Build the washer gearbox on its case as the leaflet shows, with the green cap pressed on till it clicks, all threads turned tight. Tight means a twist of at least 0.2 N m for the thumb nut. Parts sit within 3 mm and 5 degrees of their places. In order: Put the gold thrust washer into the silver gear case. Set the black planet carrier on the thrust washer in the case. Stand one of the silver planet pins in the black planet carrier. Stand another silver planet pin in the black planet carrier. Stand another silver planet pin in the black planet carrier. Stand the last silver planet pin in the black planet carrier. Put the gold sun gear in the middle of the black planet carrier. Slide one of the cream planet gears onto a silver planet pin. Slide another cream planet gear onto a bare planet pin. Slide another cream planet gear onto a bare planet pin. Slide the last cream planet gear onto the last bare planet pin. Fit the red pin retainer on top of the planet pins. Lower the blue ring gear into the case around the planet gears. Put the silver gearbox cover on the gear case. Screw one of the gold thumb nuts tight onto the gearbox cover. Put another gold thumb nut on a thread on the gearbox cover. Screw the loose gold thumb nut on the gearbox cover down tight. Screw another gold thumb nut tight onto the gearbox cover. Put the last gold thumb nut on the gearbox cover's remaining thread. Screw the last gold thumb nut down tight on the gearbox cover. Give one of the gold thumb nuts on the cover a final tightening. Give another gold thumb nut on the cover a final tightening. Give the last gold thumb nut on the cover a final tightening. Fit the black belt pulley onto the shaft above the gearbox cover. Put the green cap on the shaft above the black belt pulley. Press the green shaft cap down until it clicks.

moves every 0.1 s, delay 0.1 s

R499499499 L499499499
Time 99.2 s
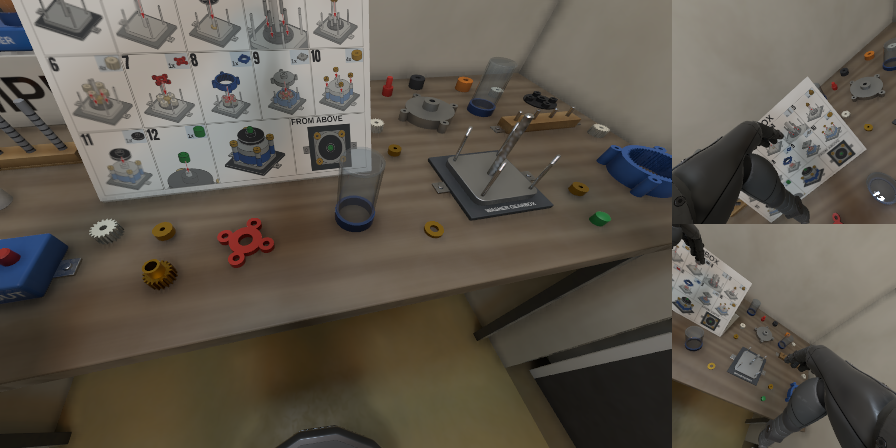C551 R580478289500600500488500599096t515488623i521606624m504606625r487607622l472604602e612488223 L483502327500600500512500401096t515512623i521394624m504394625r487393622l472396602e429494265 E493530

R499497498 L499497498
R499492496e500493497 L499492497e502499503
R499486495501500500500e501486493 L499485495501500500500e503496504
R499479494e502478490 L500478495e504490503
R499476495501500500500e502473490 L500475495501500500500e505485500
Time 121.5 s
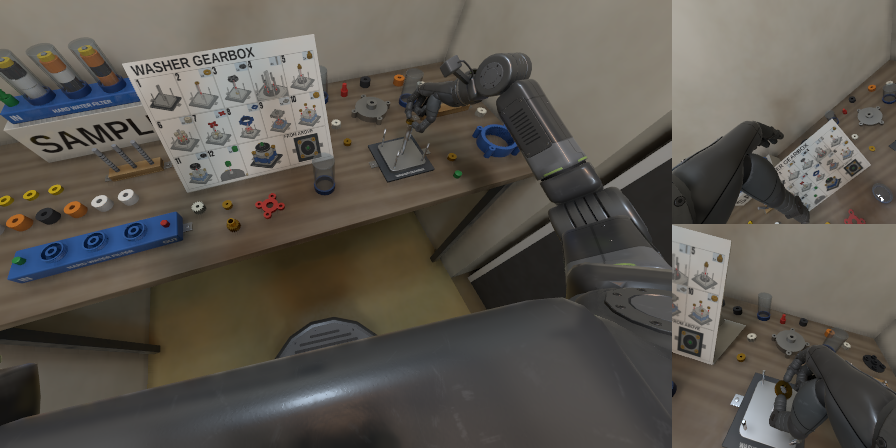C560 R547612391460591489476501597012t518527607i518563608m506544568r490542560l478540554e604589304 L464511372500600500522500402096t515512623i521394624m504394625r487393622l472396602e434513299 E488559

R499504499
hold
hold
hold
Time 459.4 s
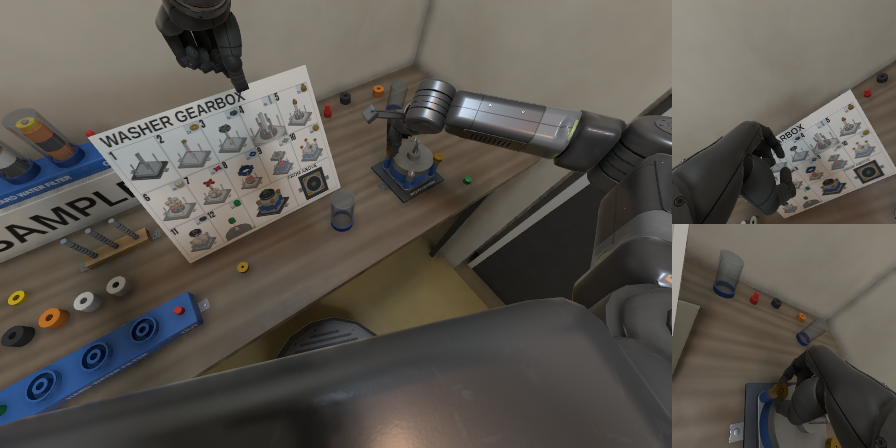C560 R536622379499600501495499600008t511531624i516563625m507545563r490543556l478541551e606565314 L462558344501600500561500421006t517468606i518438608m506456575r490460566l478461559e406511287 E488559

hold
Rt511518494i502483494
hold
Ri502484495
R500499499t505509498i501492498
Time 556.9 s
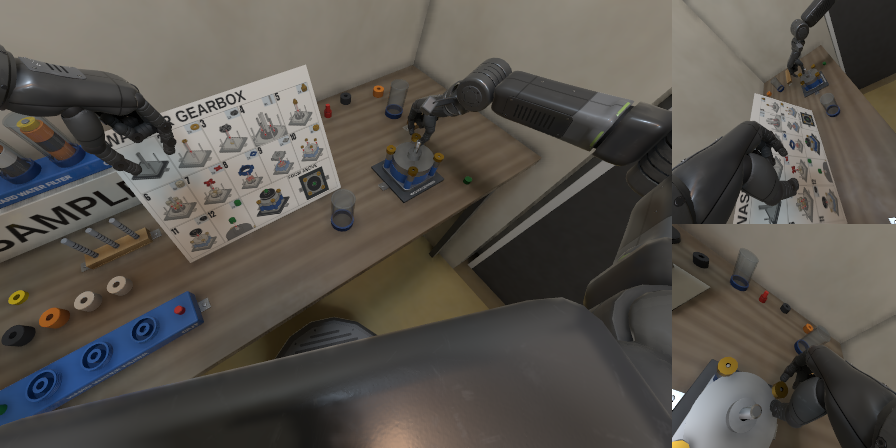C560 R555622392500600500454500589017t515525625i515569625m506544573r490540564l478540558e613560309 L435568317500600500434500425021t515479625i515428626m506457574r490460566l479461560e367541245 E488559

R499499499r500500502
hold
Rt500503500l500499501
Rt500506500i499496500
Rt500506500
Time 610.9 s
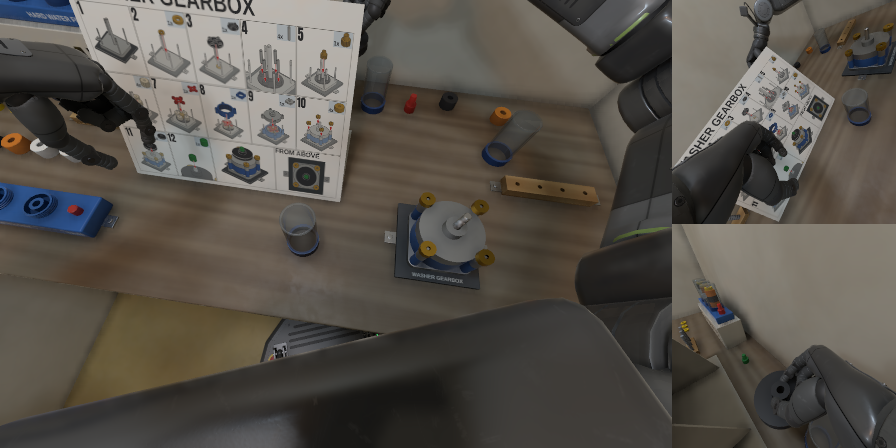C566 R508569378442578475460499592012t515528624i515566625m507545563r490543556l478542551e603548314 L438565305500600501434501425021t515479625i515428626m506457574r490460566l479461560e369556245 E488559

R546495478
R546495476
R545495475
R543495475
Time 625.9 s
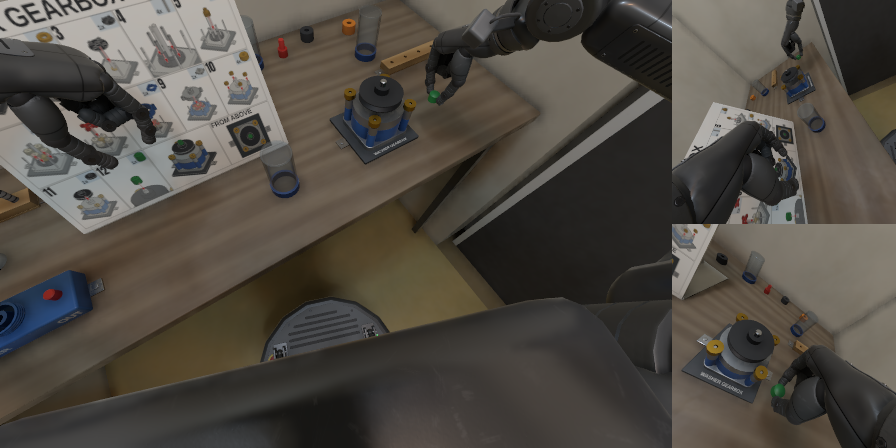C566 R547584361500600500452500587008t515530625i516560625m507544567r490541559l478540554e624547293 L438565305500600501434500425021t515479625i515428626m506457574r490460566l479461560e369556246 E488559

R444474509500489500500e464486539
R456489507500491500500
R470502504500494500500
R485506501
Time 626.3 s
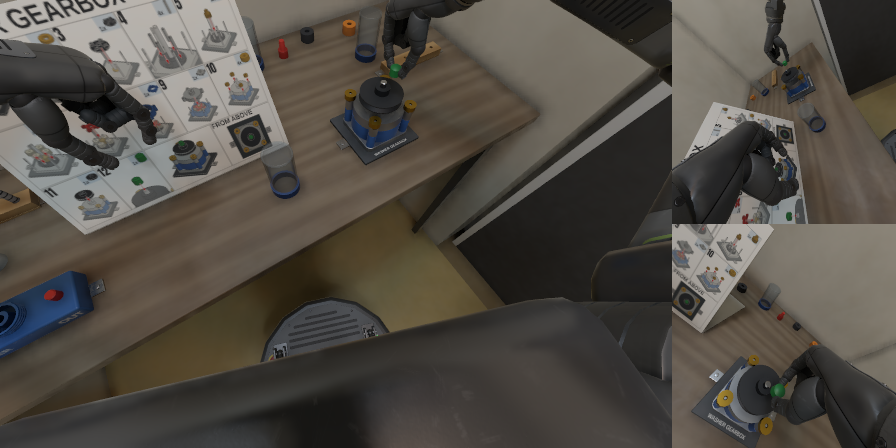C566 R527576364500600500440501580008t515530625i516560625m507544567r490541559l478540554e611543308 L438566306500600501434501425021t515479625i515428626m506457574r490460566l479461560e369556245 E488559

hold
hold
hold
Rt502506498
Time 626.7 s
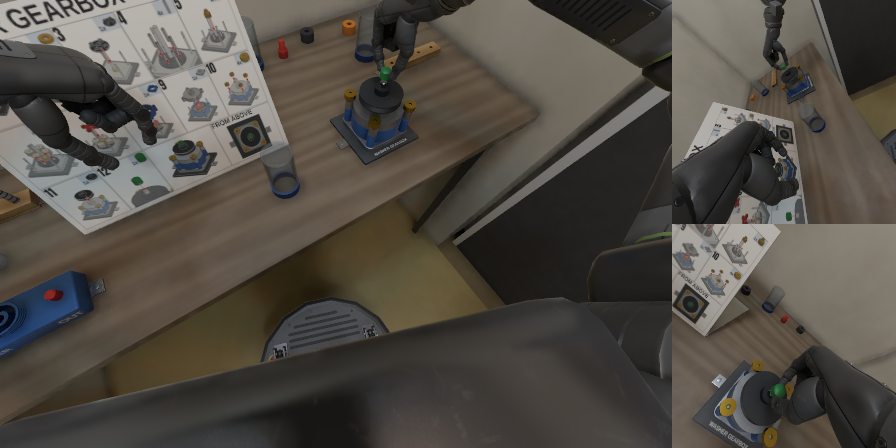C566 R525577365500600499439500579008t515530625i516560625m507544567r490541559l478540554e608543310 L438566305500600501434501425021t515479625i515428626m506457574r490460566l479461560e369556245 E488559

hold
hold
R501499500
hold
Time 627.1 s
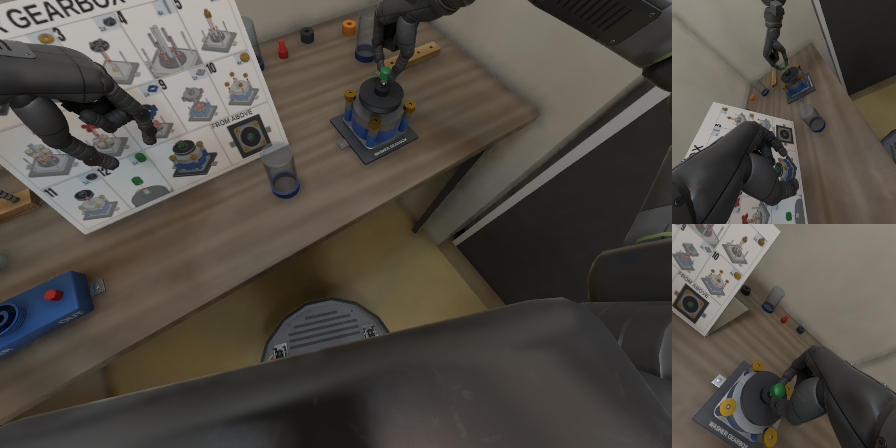C566 R525577365500600500439500579007t516530624i516560625m507544567r490541559l478540554e609543310 L438566306500600501434501425021t515479625i515428626m506457574r490460566l479461560e369556245 E488559

hold
Rt500506499
R500499499
R500500499
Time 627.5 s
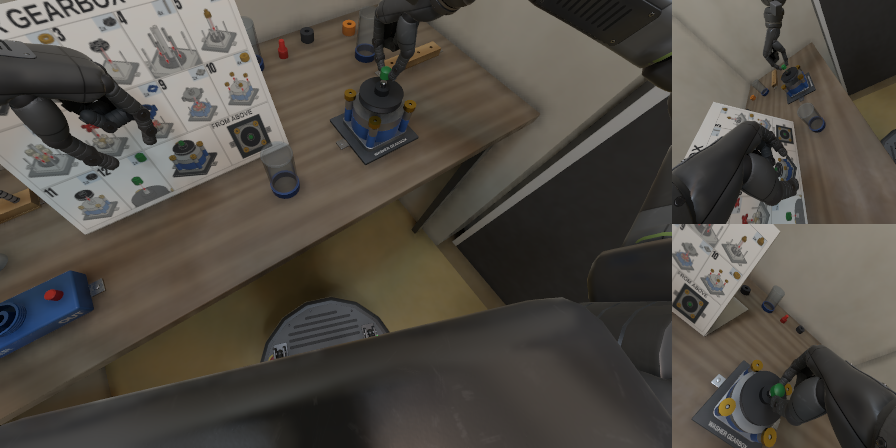C566 R525577365500600500439500579007t516530624i516560625m507544567r490541559l478540554e609543310 L438566306500600501434501425021t515479625i515428626m506457574r490460566l479461560e369556245 E488559

R500502499
R500504499501500499500
R500505499
R500505499
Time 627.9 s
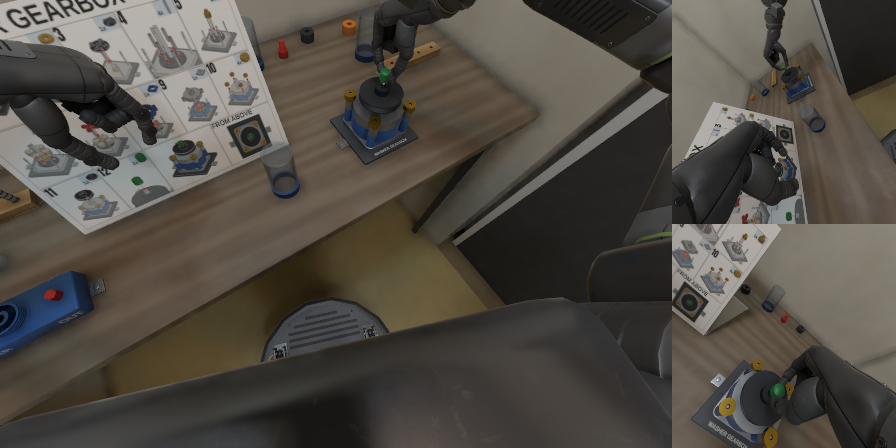C566 R525578365500600500439500579007t516530624i516560625m507544567r490541559l478540554e609544310 L438566306500600501434501425021t515479625i515428626m506457574r490460566l479461560e369556245 E488559

R500504499
R501503499
hold
hold
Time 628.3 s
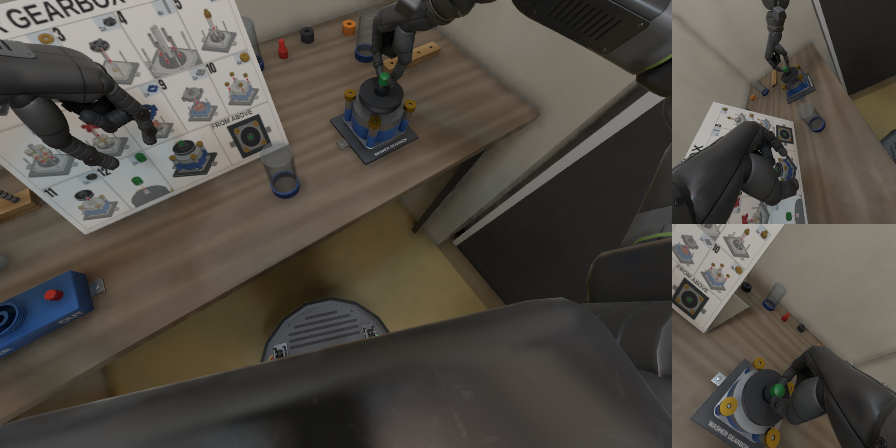C566 R525581365501600500439500579007t516530624i516560625m507544567r490541559l478540554e609544310 L438566306500600501434501425021t515479625i515428626m506457574r490460566l479461560e369556245 E488559

R500499499t499506499
hold
hold
R500500499
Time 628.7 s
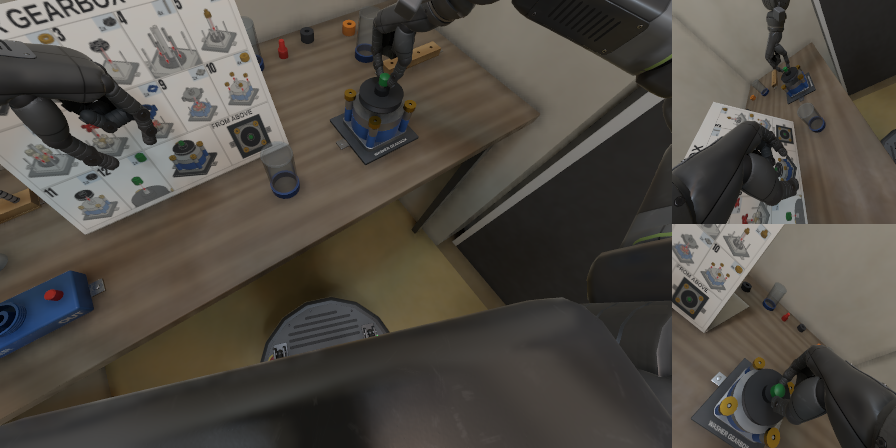C566 R525581365501600500439500579007t515530625i516560625m507544567r490541559l478540554e609544310 L438566306500600501434501425021t515479625i515428626m506457574r490460566l479461560e369556245 E488559

R500501499
R500502499
hold
hold
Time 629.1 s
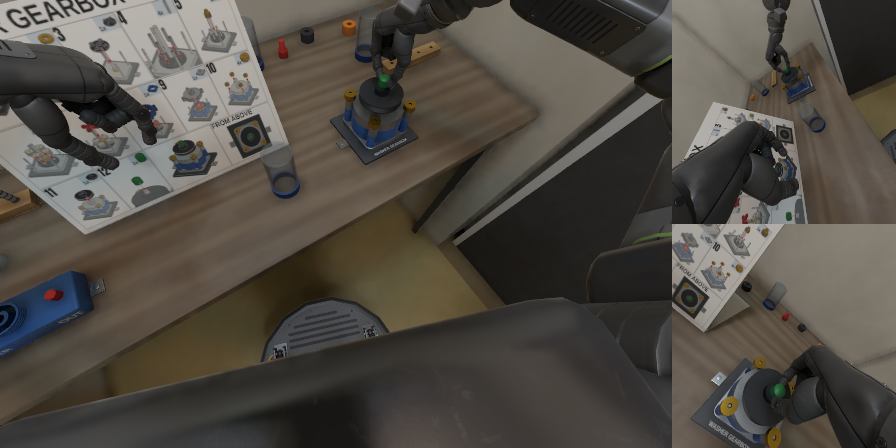C566 R525581365501600500439500579008t515530625i516560625m507544567r490541559l478540554e609545310 L438566306500600501434501425021t515479625i515428626m506457574r490460566l479461560e369556245 E488559

hold
Rt500505499i500496499
R501500499t500502500i500499500
Rt500499500i500501500
Ri500501500
R500499499t500498500i500502500
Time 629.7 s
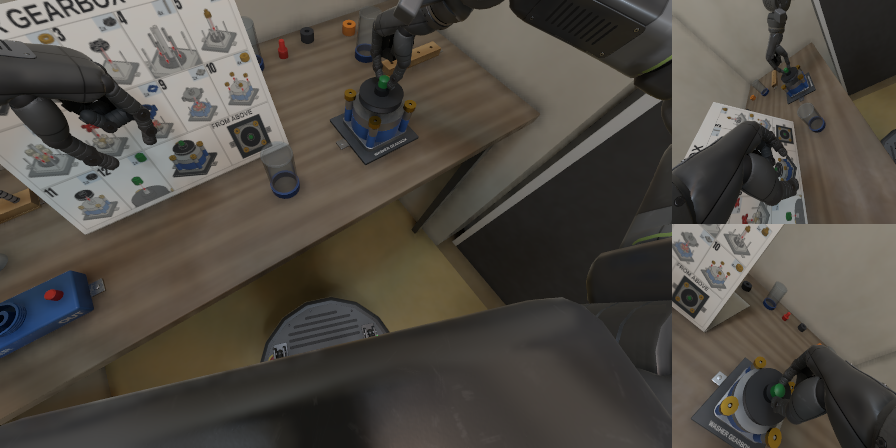C566 R525582365501600500439500579008t515529625i515561626m507544567r490541559l478540554e609545310 L438566306500600501434501425021t515479625i515428626m506457574r490460566l479461560e369556245 E488559

Rt500497500i500502500
Rt500495500i500506500m500500501r500500501l500500501
Rt500497500m500500502r500500502l500499502
Rm500501504l501499504
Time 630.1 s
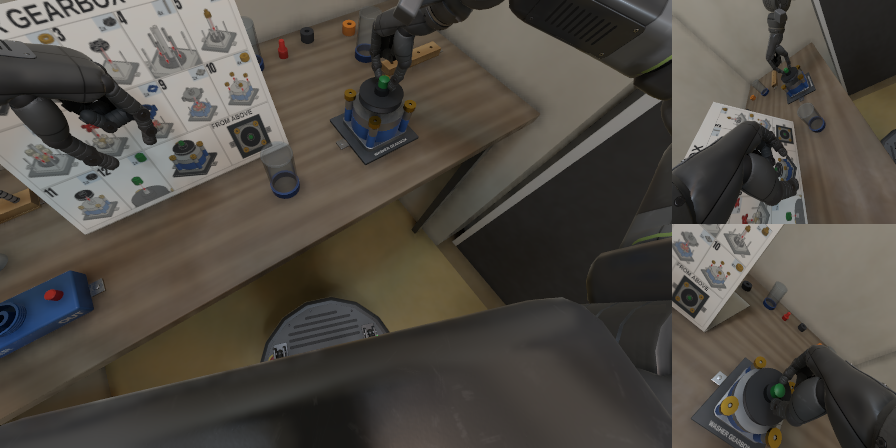C566 R525582365501600500439500579014t515526625i516565626m507544567r490541559l478540554e609545310 L438566306500600501434501425021t515479625i515428626m506457574r490460566l479461560e369556245 E488559

Rr500500502l501499504
Rm500500502r500500502
Rm500500502r500500502l500500502
Rr500500502
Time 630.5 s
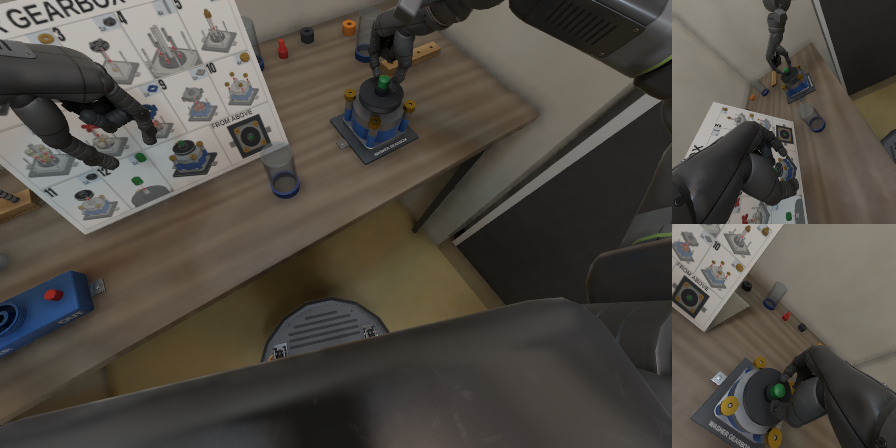C566 R525582365501600500439500579017t515524625i515569626m507544571r490541563l479539559e609545310 L438566306500600501434501425021t515479625i515428626m506457574r490460566l479461560e369556245 E488559

Rm499500502r500500502
hold
Rr500500501
Rm500499501r500499501
hold
Rm500500501
Rm500500501
R500496499
R500492499
R500488499
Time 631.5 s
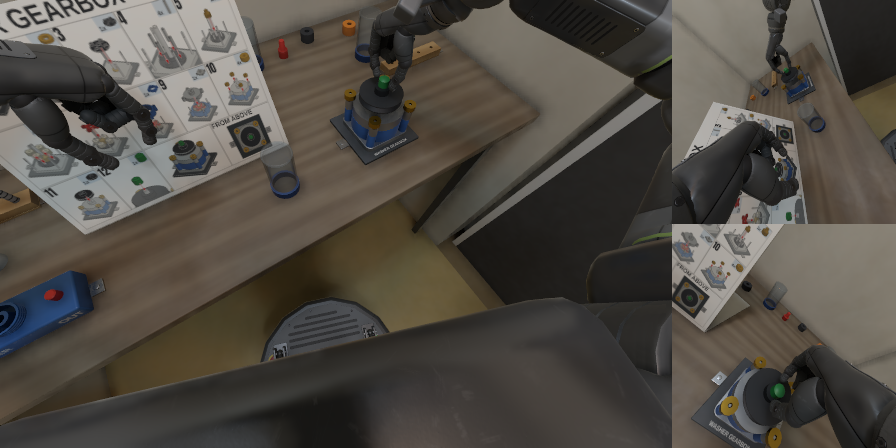C566 R525581365501600500439500579017t515524625i516569626m506543574r490540566l478539560e609545310 L438566306500600501434501425021t515479625i515428626m506457574r490460566l479461560e369556245 E488559

R501485499
R503486497
R508489492500499501500
R511495487
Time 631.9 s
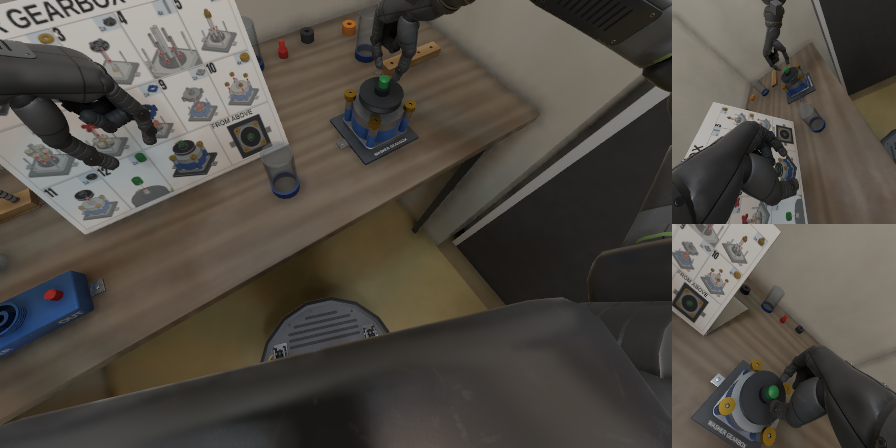C566 R525577364501600500439500579017t515524625i516569626m506543574r490540566l478539560e609543310 L438566306500600501434501425021t515479625i515428626m506457574r490460566l479461560e369556245 E488559

R512500486
R508504489
R504505494
R501505498
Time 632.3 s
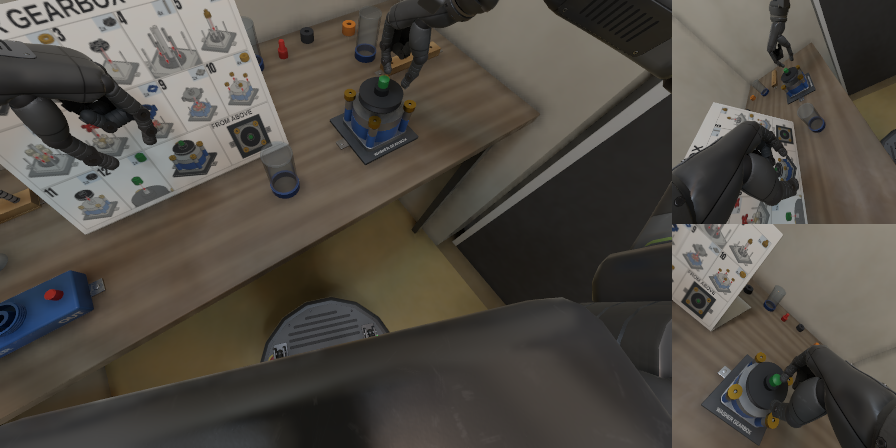C566 R529577360500600500438499579017t515524625i516569626m506543574r490540566l478539560e613544306 L438566306500600501434501425021t515479625i515428626m506457574r490460566l479461560e369556245 E488559

R500505499
hold
hold
R501500499i499501500
R501498499
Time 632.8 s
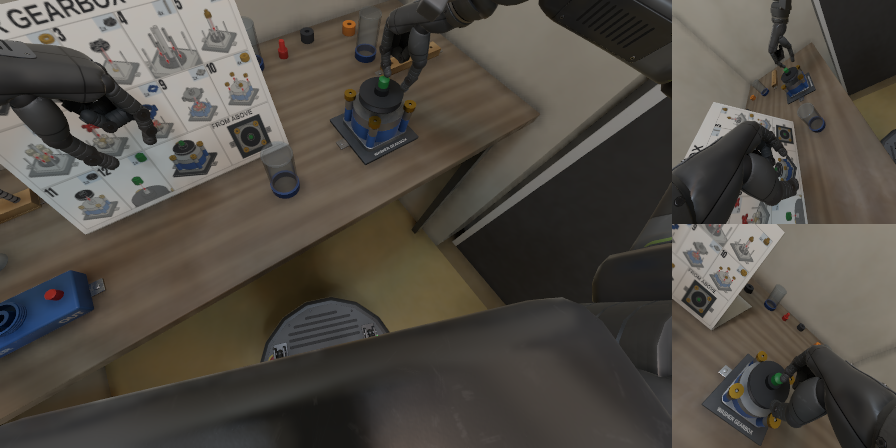C566 R529578360500600501438499579017t515524625i516568626m506543574r490540566l478539560e613545306 L438566306500600501434501425021t515479625i515428626m506457574r490460566l479461560e369556246 E488559

hold
R502498499
R501500499
R501502499
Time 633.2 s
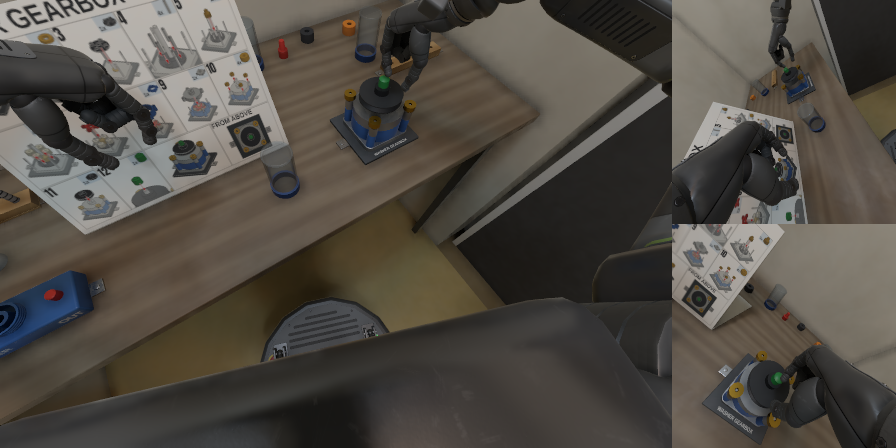C566 R529578360500600500438500579017t515524625i515569626m506543574r490540566l478539560e613545306 L438566306500600501434501425021t515479625i515428626m506457574r490460566l479461560e369556245 E488559

R500504499
R501506498
R501509498
R501511498
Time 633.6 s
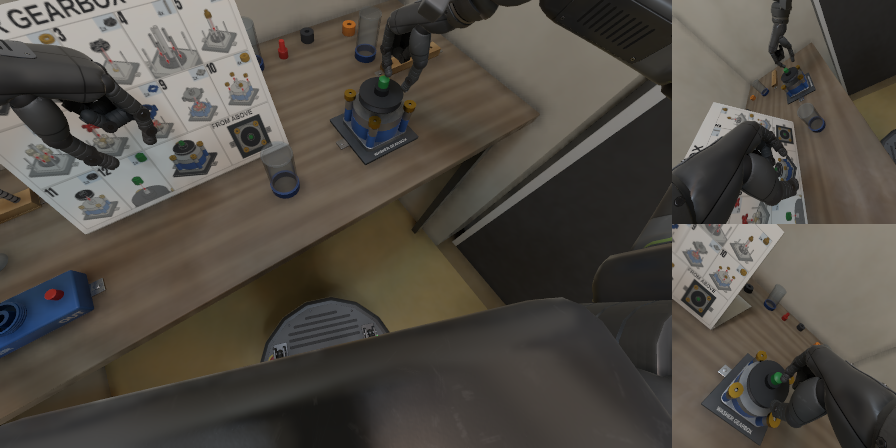C565 R529578360499600501438499579017t515524625i515569625m506543574r490540566l478539560e614545306 L438566306500600501434501425021t515479625i515428626m506457574r490460566l479461560e369556246 E488559

hold
hold
R501513499i501501500
R501517499
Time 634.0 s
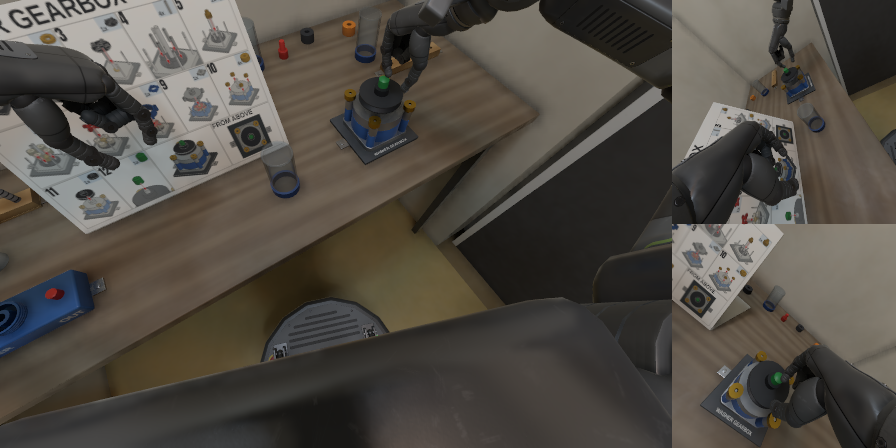C565 R529579361498600503439497579017t515524625i515568625m506543574r490540566l478539560e614545306 L438566306500600501434501425021t515479625i515428626m506457574r490460566l479461560e369557246 E488559

R501519498
R502521497
R502521497i500502502e499502501
Re499501501
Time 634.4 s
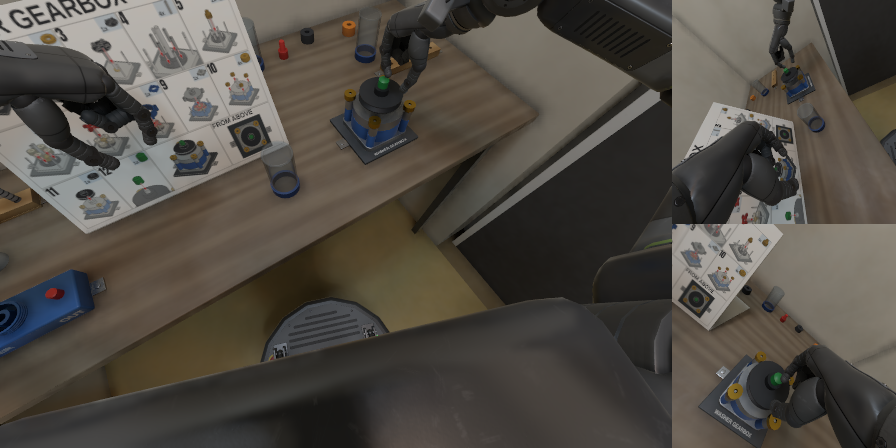C565 R529579361497600504439495579016t515524625i515568624m506544574r490540566l478539560e614546306 L438566306500600501434501425021t515479625i515428626m506457574r490460566l479461560e369557246 E488559

R502520497495500497500i500503503
R502521497
hold
R502511498i501504502
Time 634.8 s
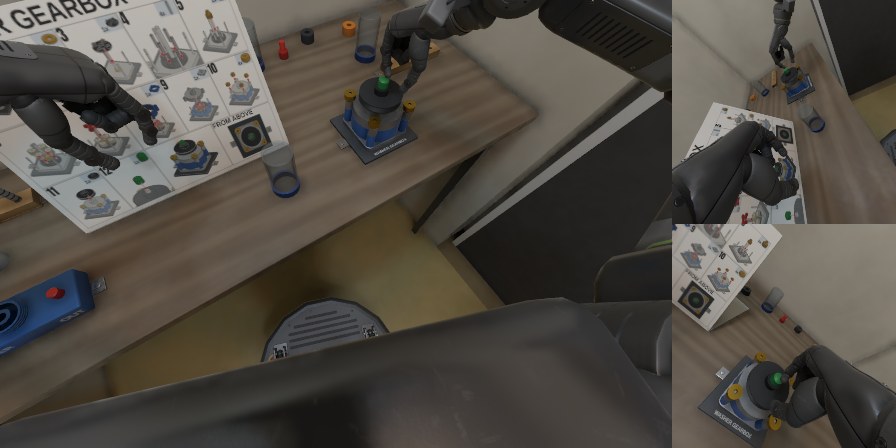C565 R529579361497600505439494579016t515524625i515567625m506543574r490540566l478539560e615545305 L438566306500600501434501425021t515479625i515428626m506457574r490460566l479461560e369557247 E488559

R502493498
R501481499
R499475500
R499480498i499498499
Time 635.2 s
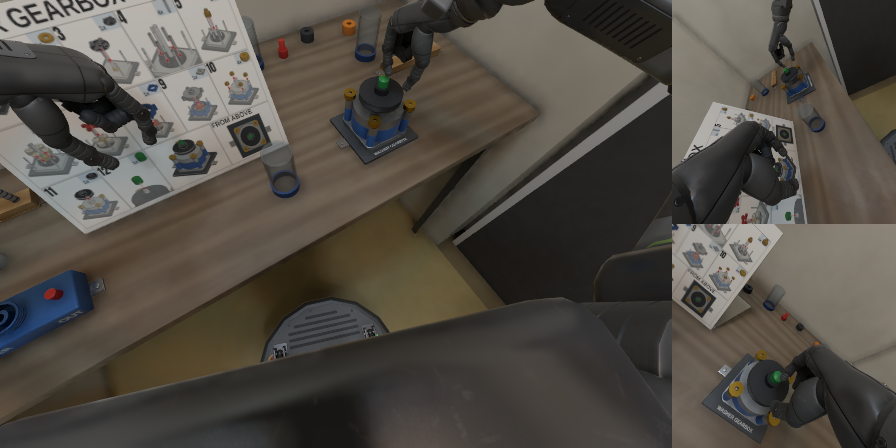C566 R530576360499600501439499579018t515524625i516571627m506543574r490540566l478539560e614544305 L438566306500600500434500425021t515479625i515428626m506457574r490460566l479461560e369556245 E488559

R500489497
Ri499498499
hold
hold
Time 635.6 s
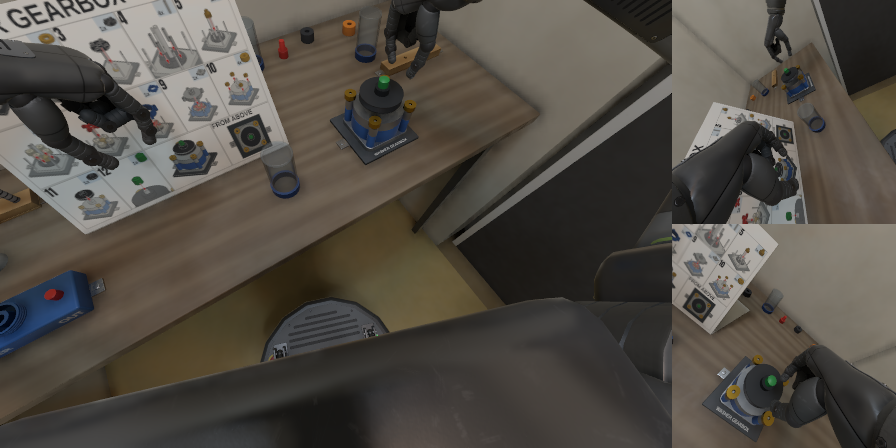C566 R529571360500600500439500579017t515524625i515569626m506543574r490540566l478539560e613542306 L438565306500600501434501425021t515479625i515428626m506457574r490460566l479461560e369556246 E488559

R509496499500501500500t500499500i500501500
R520491498500502500500t500493500i500507500
R536485497500504500500t500488500i500512500
R546481496500506500500t501484500i500516500
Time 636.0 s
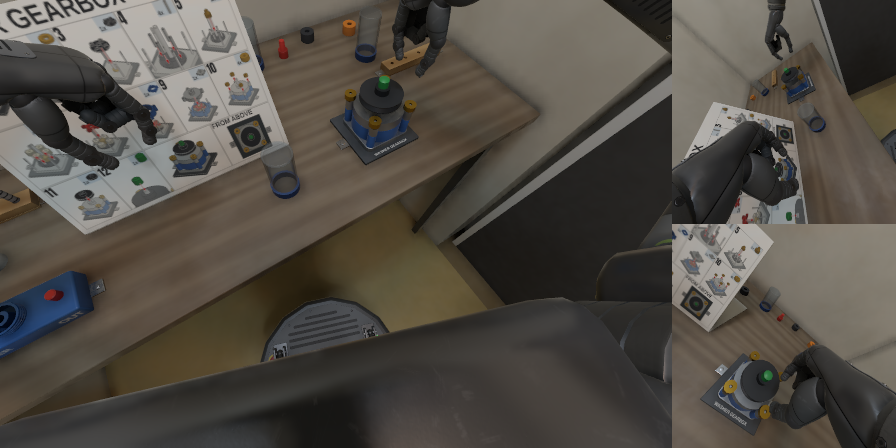C566 R533570360500600500440500580020t515522625i515571626m506544574r490540566l478539560e615542304 L438566306500600501434501425021t515479625i515428626m506457574r490460566l479461560e369556245 E488559

R557476495500507500500t500483500i500517500
R562474495500508500500t500487499i500513499
R561474495500507500500
R554477495500506500500
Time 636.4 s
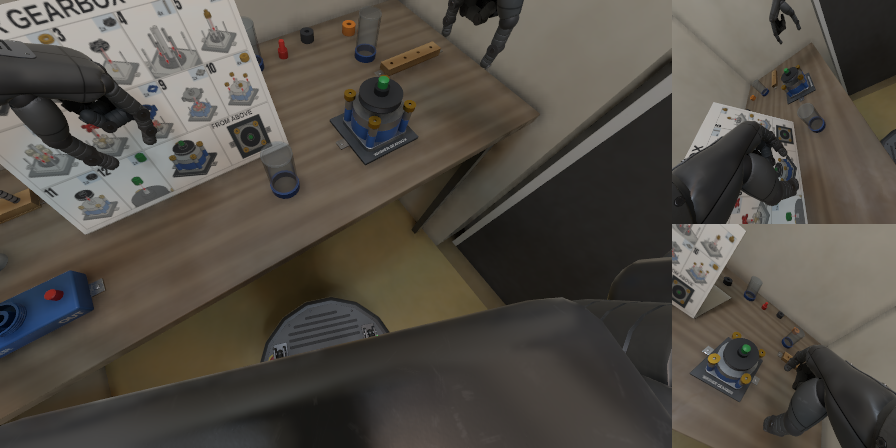C566 R552562359500600500447500585050t515503625i515592626m506544574r490540566l478539560e623542293 L438566306500600501434501425021t515479625i515428626m506457574r490460566l479461560e369556245 E488559

R543482496500505499500i500501500
R530487497500504499500
R516492499
hold
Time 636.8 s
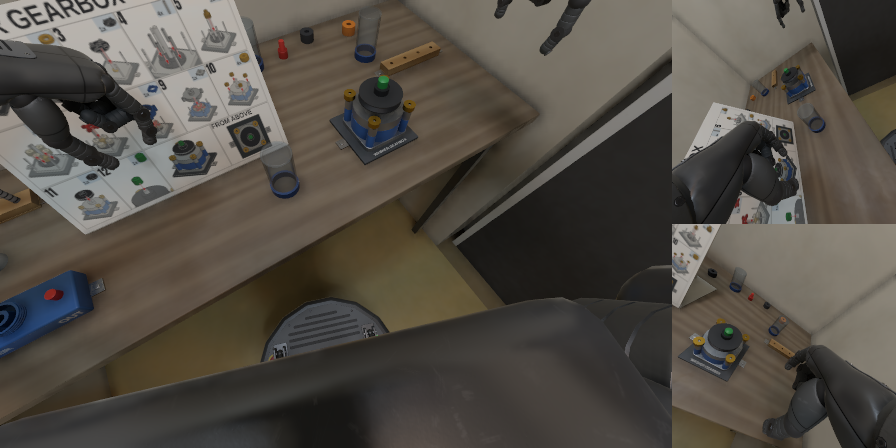C566 R571555358500600500453500588054t515500624i515595625m506544574r490540566l478539560e628543285 L438566306500600501434501425021t515479625i515428626m506457574r490460566l479461560e369556246 E488559

R500499500
hold
hold
hold
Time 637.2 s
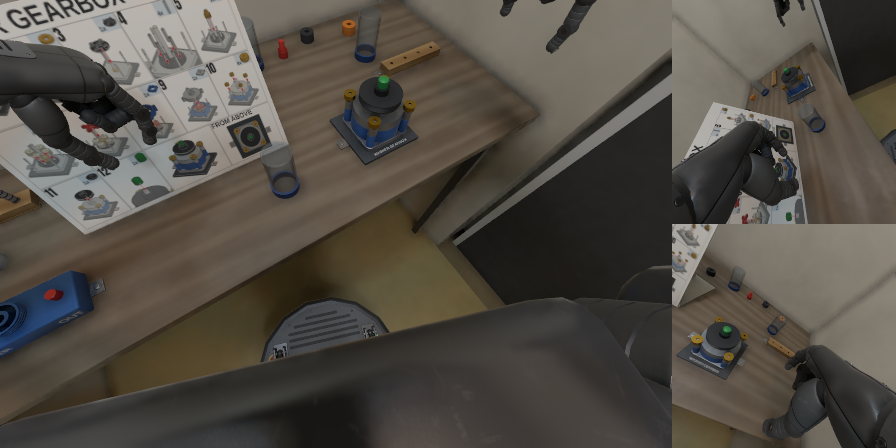C566 R571554358500600500453500588054t515500624i515595625m506544574r490540566l478539560e628543285 L438566306500600501434501425021t515479625i515428626m506457574r490460566l479461560e369556246 E488559

hold
R499499499
hold
R499499499
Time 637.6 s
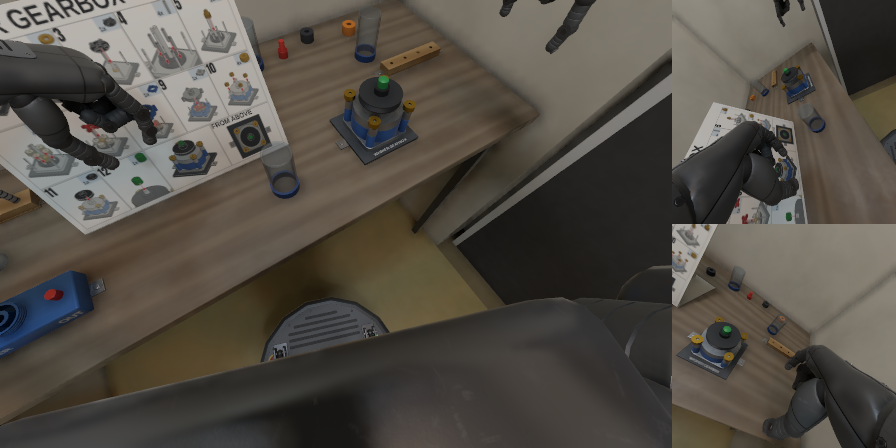C566 R571554358500600500453500588054t515500624i515595625m506544574r490540566l478539560e628543285 L438566306500600501434501425021t515479625i515428626m506457574r490460566l479461560e369556246 E488559

hold
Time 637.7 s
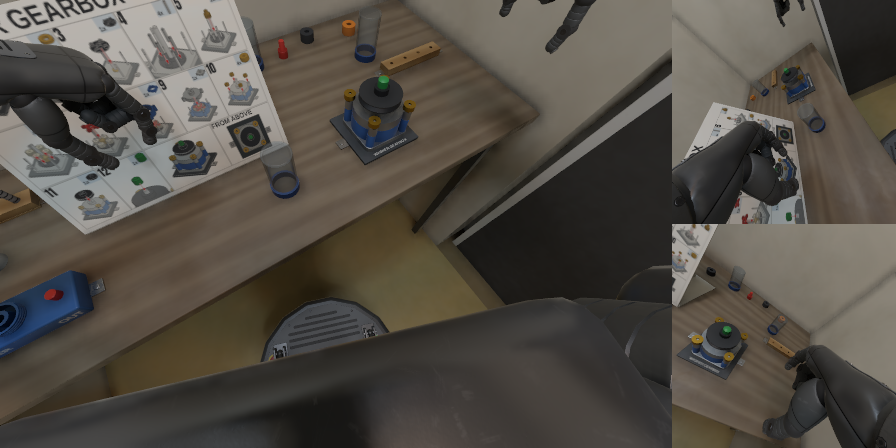C566 R571554358500600500453500588054t515500624i515595625m506544574r490540566l478539560e628543285 L438566306500600501434501425021t515479625i515428626m506457574r490460566l479461560e369556246 E488559

hold
hold
hold
hold
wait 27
done
